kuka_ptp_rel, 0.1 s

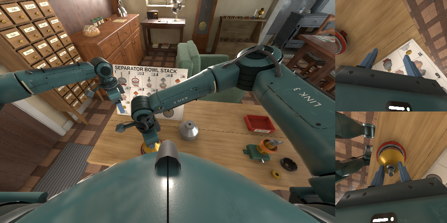R joints 92 0 -109 103 -92 71 -12, 316 73 126, 0 1 -100, 91 42 0, 36. L joints 85 47 -95 92 86 -82 -13, 498 247 152, 0 1 -100, 85 53 0, 72. Torso joints 451. Base. Head 0 50. Camera 106 0 574, 64 0 -77, 0 -100 0

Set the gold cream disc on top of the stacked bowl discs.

R: PTP_REL {A1 0.04, A2 -0.02, A3 0.02, A4 0.05, A5 0.00, A6 0.03, A7 0.07}
R: GRIP(28.1)
L: PTP_REL {A1 0.02, A2 0.03, A3 0.01, A4 0.06, A5 0.00, A6 -0.02, A7 0.03}
